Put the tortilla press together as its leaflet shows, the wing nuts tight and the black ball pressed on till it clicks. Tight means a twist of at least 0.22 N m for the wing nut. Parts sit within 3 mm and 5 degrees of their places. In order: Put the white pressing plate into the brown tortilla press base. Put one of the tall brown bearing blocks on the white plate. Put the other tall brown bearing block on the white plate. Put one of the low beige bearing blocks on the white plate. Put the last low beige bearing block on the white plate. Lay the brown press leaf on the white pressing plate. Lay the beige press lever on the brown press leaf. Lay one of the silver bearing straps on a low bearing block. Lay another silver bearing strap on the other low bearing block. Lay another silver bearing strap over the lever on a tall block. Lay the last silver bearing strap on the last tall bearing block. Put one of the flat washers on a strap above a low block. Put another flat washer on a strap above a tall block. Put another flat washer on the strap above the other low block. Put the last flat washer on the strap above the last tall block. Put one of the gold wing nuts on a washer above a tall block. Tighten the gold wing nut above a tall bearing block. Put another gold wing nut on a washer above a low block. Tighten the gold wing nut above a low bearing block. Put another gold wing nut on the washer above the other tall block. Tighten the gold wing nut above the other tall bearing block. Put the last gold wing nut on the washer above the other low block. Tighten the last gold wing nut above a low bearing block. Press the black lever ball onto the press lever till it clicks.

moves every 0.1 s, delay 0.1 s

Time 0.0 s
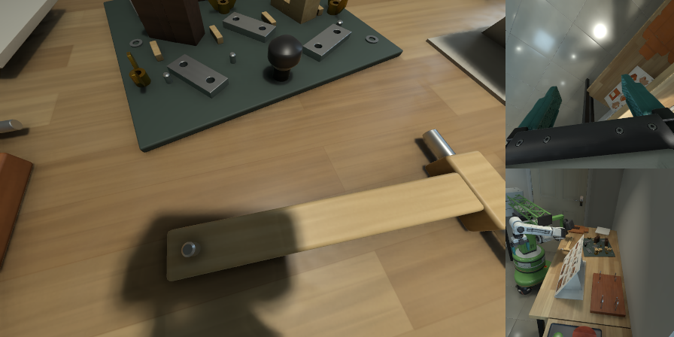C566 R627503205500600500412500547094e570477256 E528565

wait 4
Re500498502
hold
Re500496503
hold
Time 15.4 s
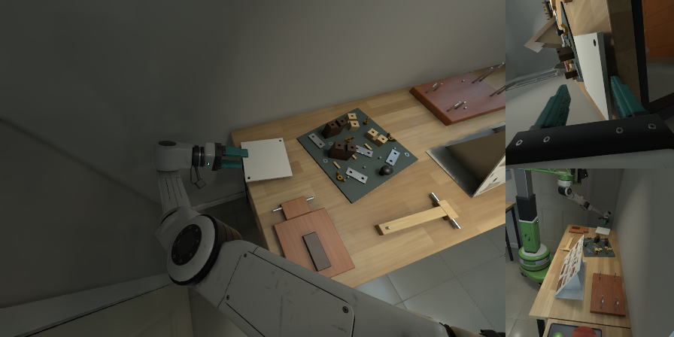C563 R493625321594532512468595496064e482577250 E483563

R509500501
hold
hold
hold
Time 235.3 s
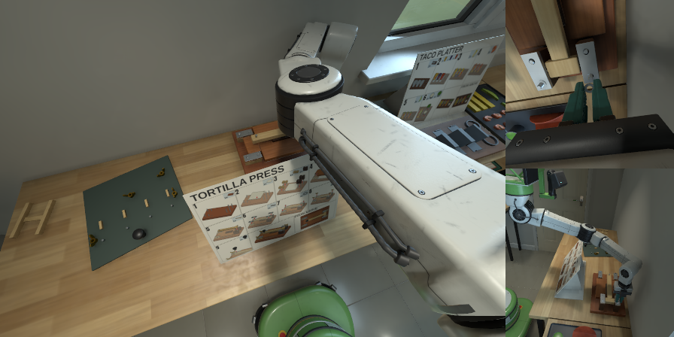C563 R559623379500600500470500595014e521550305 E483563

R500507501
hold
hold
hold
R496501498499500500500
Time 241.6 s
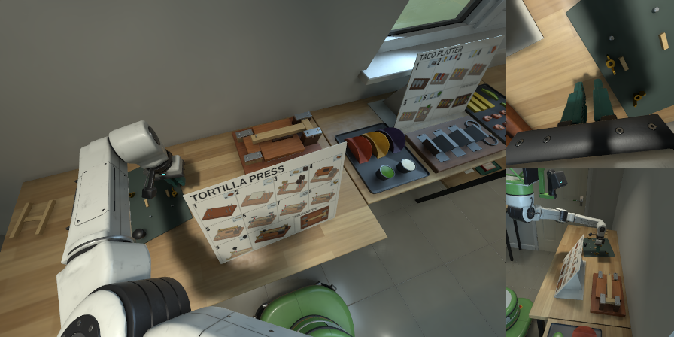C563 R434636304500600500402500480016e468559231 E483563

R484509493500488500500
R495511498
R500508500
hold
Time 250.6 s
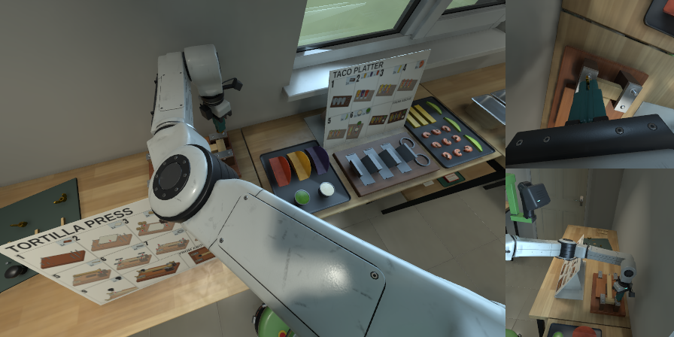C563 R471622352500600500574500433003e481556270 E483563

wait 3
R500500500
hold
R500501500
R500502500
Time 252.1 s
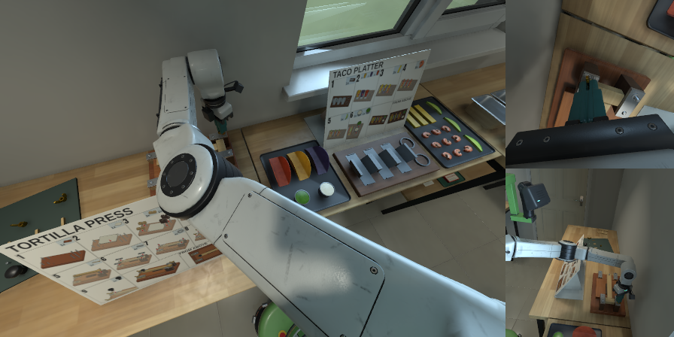C563 R471625353500600500574500433003e482557271 E483563

R500501500500523500500e499495502
R500501500500547500500
R500501500500557500500
R500501500500557500500
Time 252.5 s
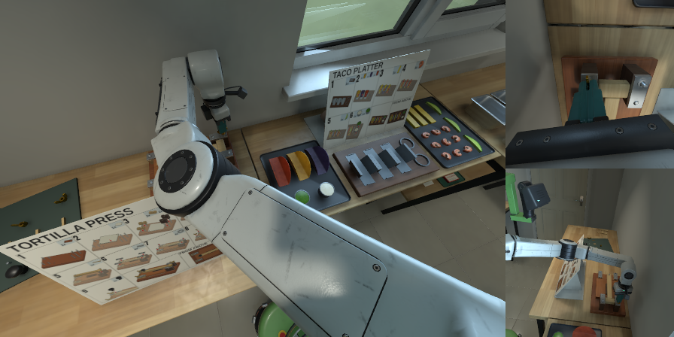C563 R471625353500600500540500408003e482556272 E483563

R500501500500557500500e498494501
R500501500500558500500
R500501500500558500500
R500501500500557500500
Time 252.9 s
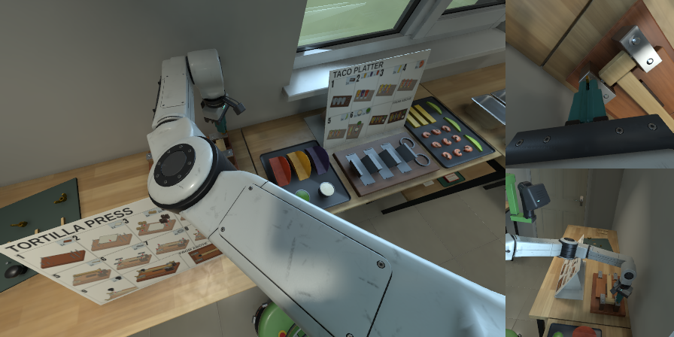C563 R471625353500600500459500409003e481554272 E483563

R500501500500557500500
R500501500500558501500e499496500
R500501500500558501500
R500501500500553500540
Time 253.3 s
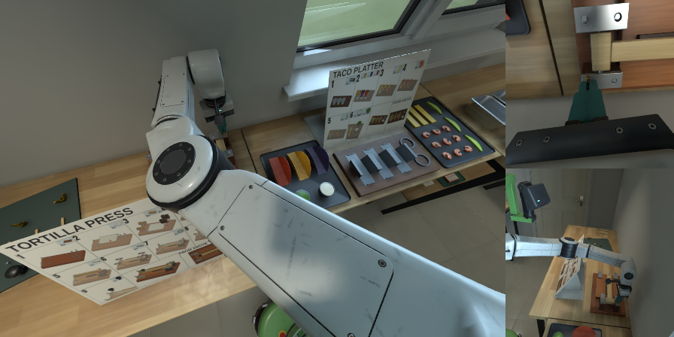C563 R471625353500600500405500469003e481553272 E483563

R500501500500534500540
R500501500500513500540
R500501500500503500540
R500501500500500500540
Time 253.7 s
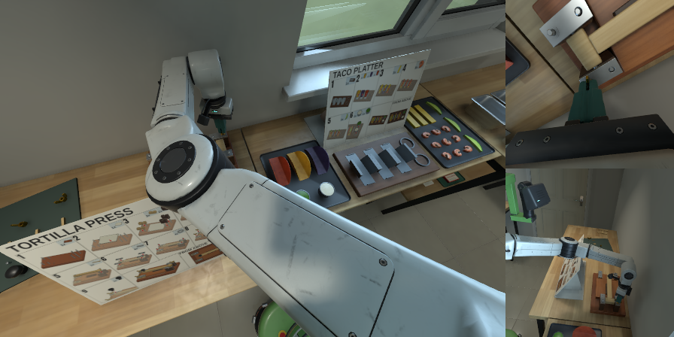C563 R471625353500600500400500509004e481553272 E483563

R500500500500499501535
hold
R500499499500500500500
hold
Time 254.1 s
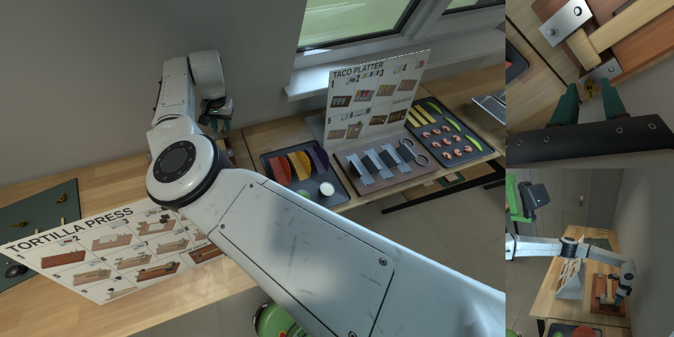C563 R471625353499600500400499509041e481553272 E483563

hold
R501500502
R505500509
R510499516
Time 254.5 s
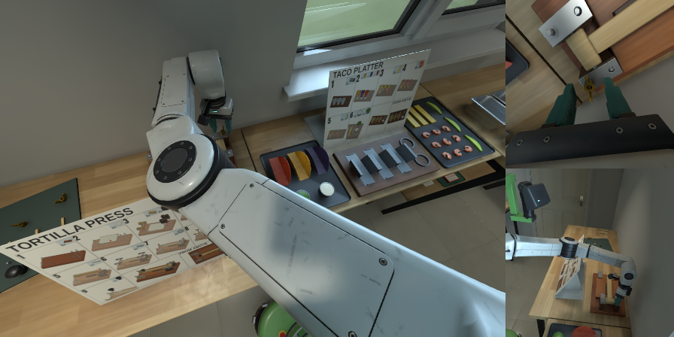C563 R471625354500600500400500509044e481553272 E483563

R514499516
R515499512
R518500504e501498502
R520500497
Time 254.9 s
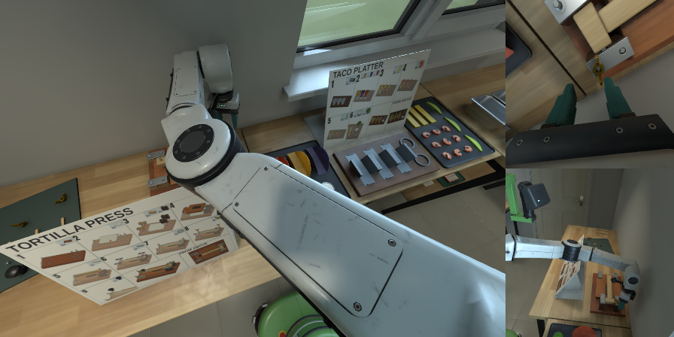C563 R477625359500600500400500509044e485552278 E483563

R517500486
R511500477
R501500470
R494500469
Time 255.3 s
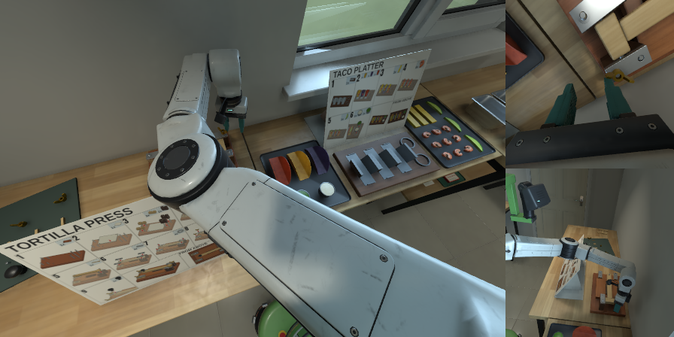C563 R483625353499600500400499509044e481553273 E483563

R485500478
R480500490
R480500502
R482500510
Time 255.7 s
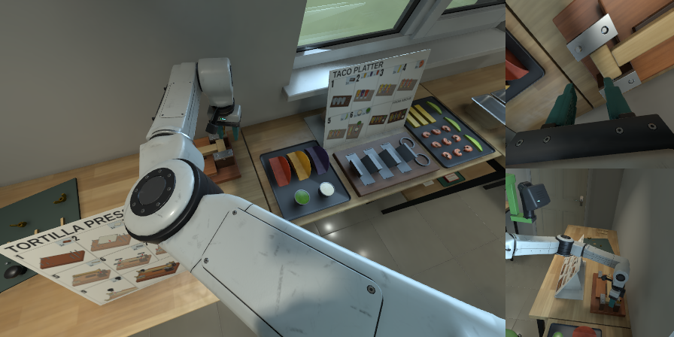C563 R477625346500600500400500509044e476554264 E483563

R489500523
R498500533
R507499532
R513499522e515494521
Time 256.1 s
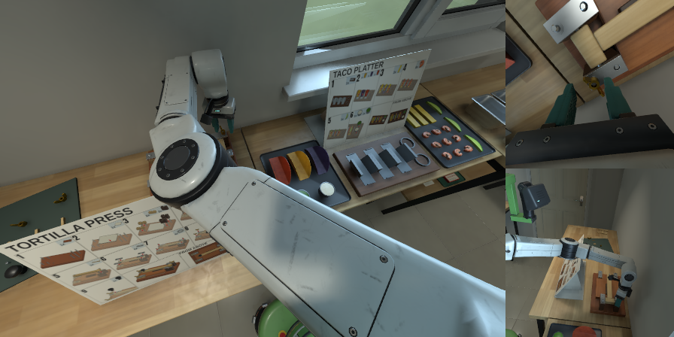C563 R473625356500600499400500509044e482553273 E483563

R518499509e505497507
R521500500e498501497
R519500490e491504486
R513500481e486504478
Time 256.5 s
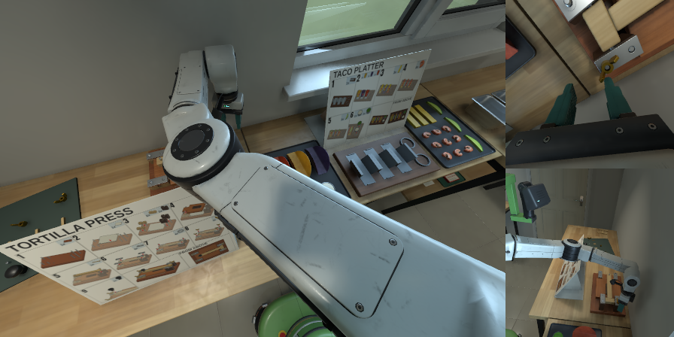C563 R480625358499600500400499509044e485552278 E483563

R504500471
R496500467
R487500474
R482500487
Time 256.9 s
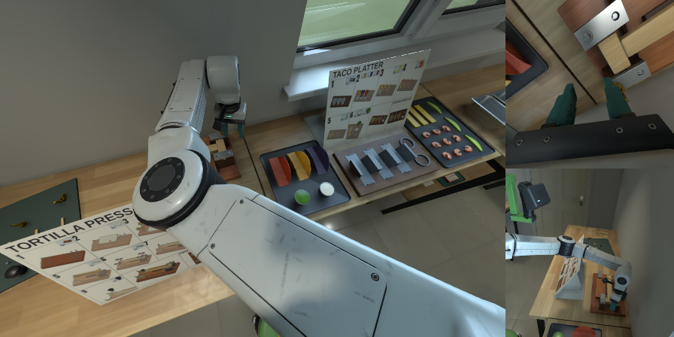C563 R481626347499600500400499509044e478554267 E483563

R480500499
R481500507
R486500520
R495500531
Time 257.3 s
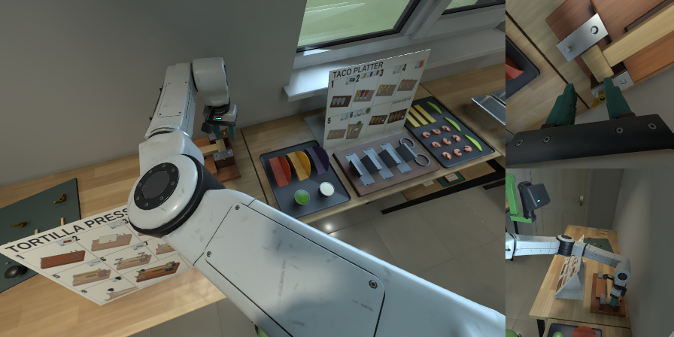C563 R474626348500600500400500509044e477554265 E483563

R504500532
R511499525
R517499513
R522499503e500499500
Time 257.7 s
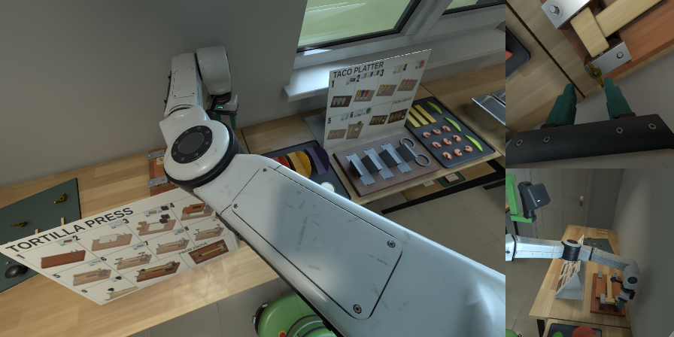C563 R476626359500600499400500509044e485553278 E483563

R520500493
R515500485
R506500473
R498500465
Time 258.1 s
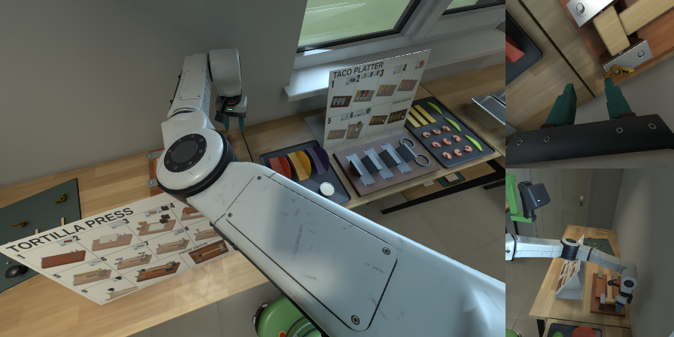C563 R483626355499600500400499509044e483553275 E483563

R489500471
R484500485
R480500497e497496497
R479500504e501494506
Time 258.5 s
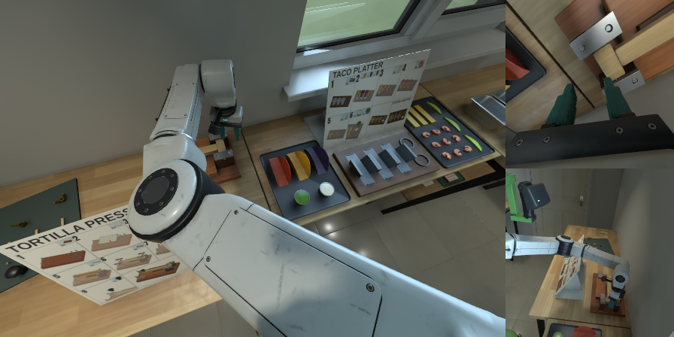C563 R478626346500600500400500509044e477555264 E483563

R484500517
R493500527
R502499531
R509499528
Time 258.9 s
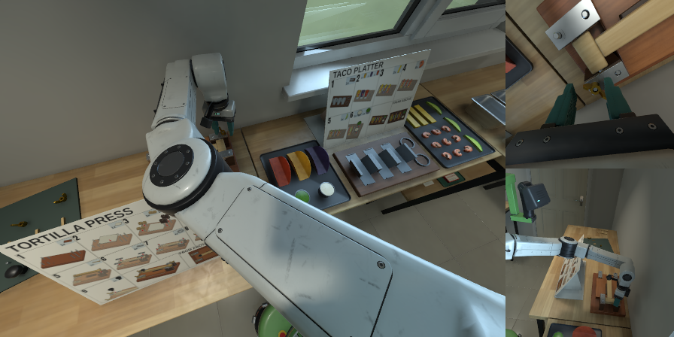C563 R473626353500600499400500509044e480553271 E483563

R516499517
R521500506
R520500495
R517500487
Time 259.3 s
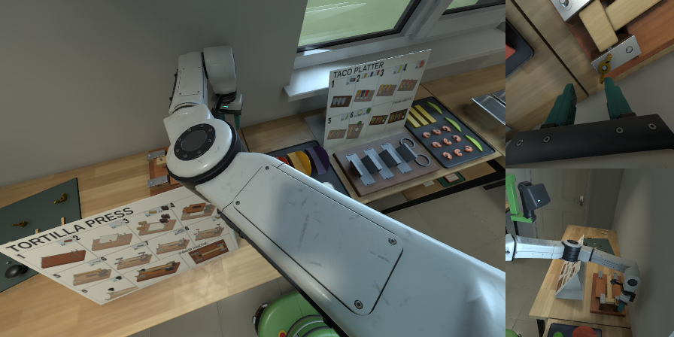C563 R480626359499600500400499509045e486553278 E483563

R508500474e481502472
R500500466
R492500472
R488499486
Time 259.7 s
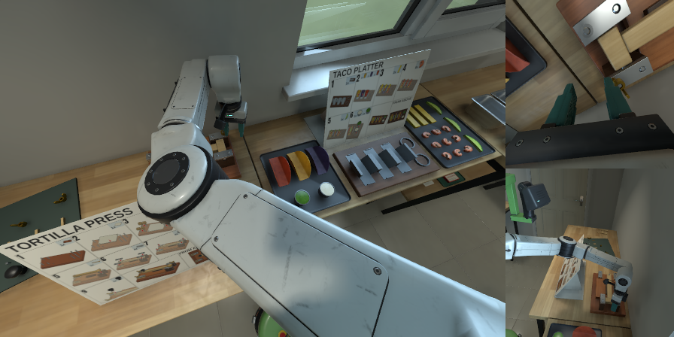C563 R482626349499600500400499509044e479554269 E483563

R491495496
R495490500
R491491506
R485495512500500500484
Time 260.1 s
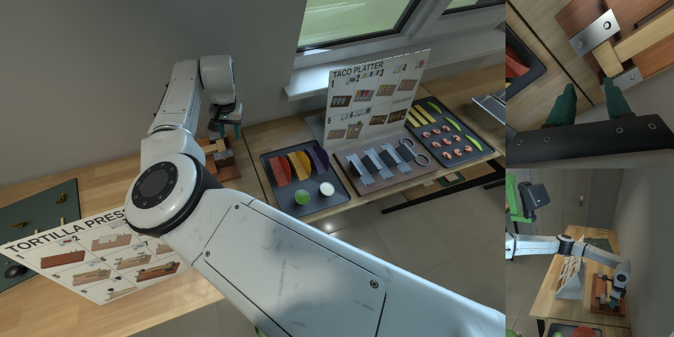C563 R479624347500600500400500509044e477553265 E483563

R482498514
R483499514
R489500509
hold
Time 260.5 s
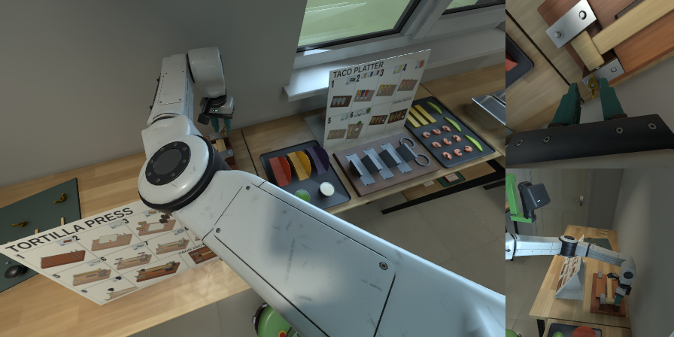C563 R471623353500600500400500509028e480552271 E483563

hold
hold
R500505500500500501484
R500510500500500500472
R500508500500500500500
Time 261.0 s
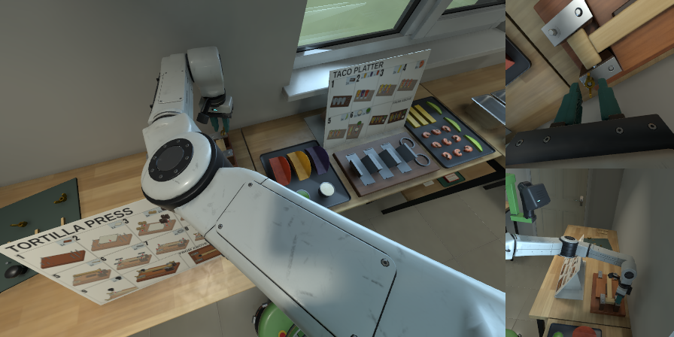C563 R471624353500600500400500509028e480552272 E483563

hold
hold
hold
hold
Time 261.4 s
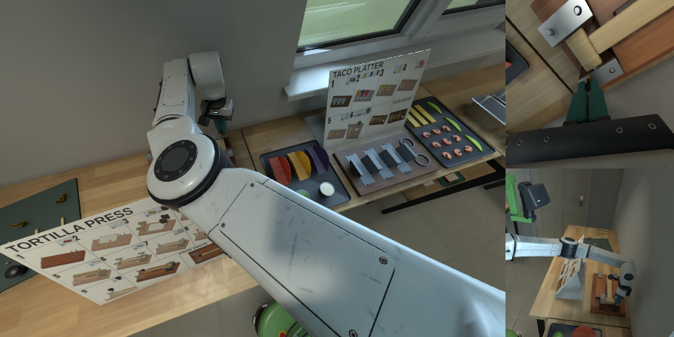C563 R471626353500600500400500509004e481553272 E483563

R500499499500503500500
R500499500500517500500
R500500500500532500500e499495500
R500500500500540500500
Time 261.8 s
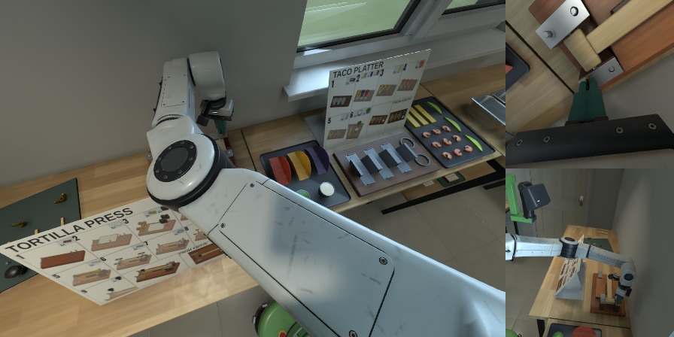C563 R471626353500600500402500519003e481553272 E483563

R500500500500541500500
R500500500500536500500
R500500500501531500500
R499499500501528500500
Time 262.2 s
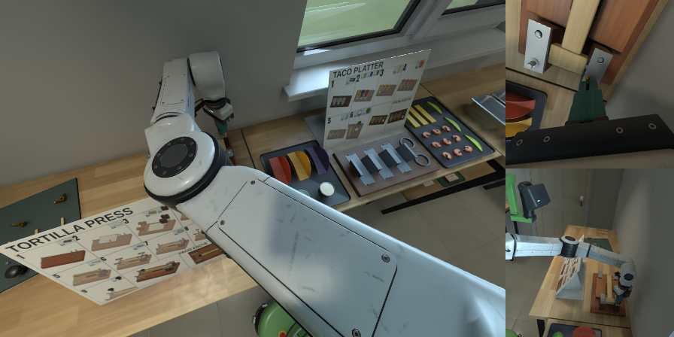C563 R471626353500600500427500568003e481552273 E483563

R499499500500528500500
R499499500500528500500
R500499500501526500500e498497500
R499499500501520500500
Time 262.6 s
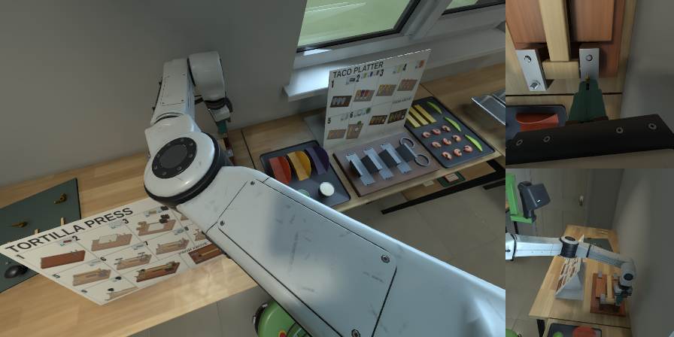C563 R471626353500600500459500591003e481552272 E483563

R499499500500515500500
R500500500500500500500
hold
hold
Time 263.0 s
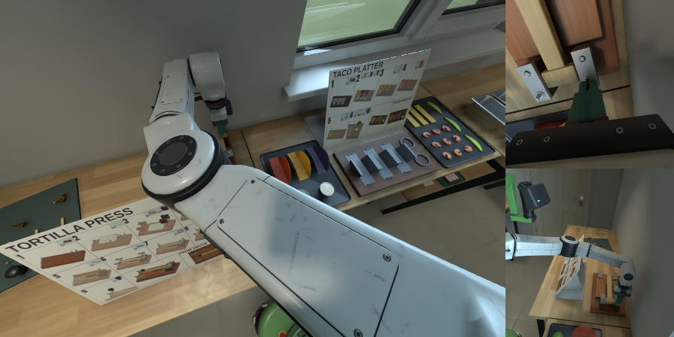C563 R471626353500600500476500597003e481551272 E483563

hold
hold
R500500500500498500513
hold
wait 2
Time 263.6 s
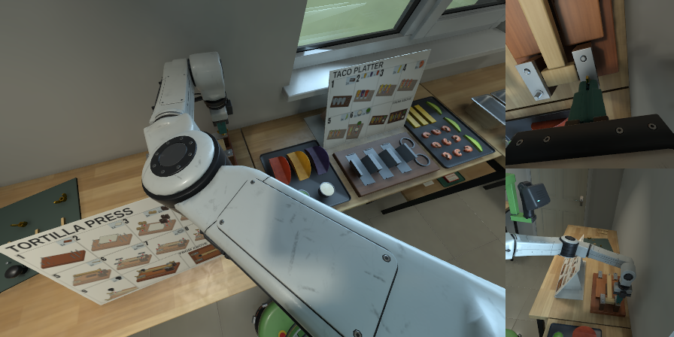C563 R471626353500600500474500597005e481551272 E483563

hold
hold
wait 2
R500491500
R501483497
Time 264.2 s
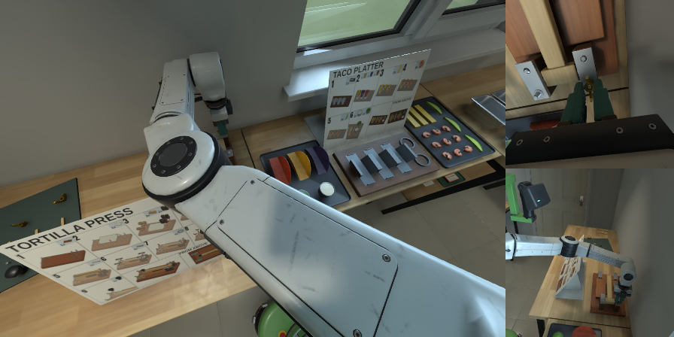C563 R471626353500600500473500596016e481551272 E483563

R504480487
R507484477
R508491472e483498471
R508497473e486499473
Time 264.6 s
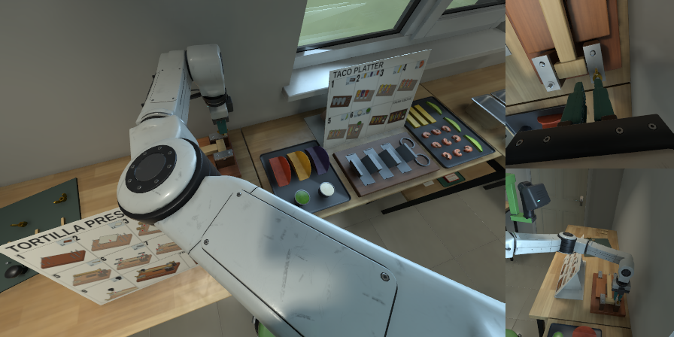C563 R473620348499600500473500596016e476549266 E483563

R507499479
R505500486
R503500493
R501500497
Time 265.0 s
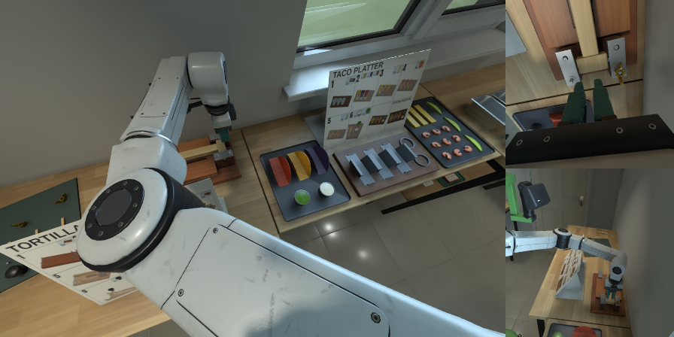C563 R475619339499600500473499596016e471549257 E483563

hold
hold
hold
B500503500
B501509500
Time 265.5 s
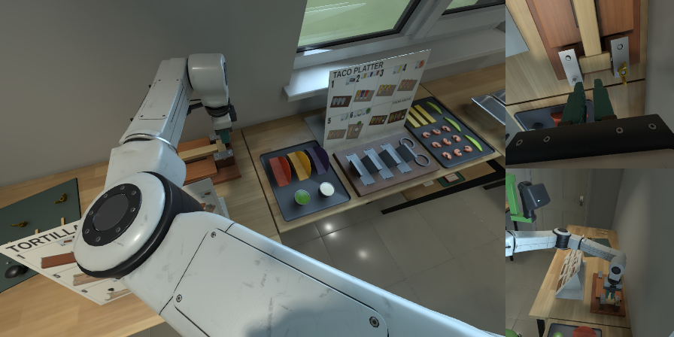C563 R476619339500600500473500596016e471549257 E483563

B502515500
B503521500
B503526500
B503532500
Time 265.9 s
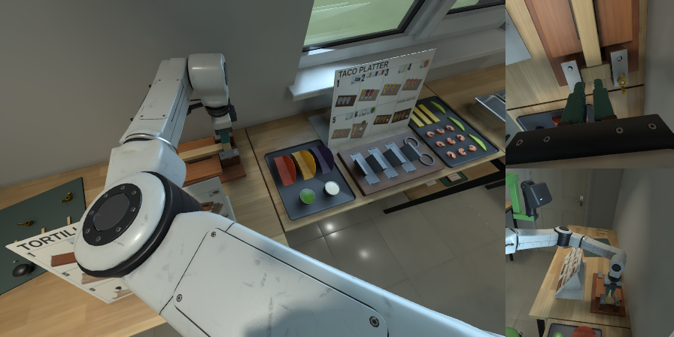C563 R476619339500600500473500596016e471549257 E483563

B504538500
B505543500
B506547500
B506550500
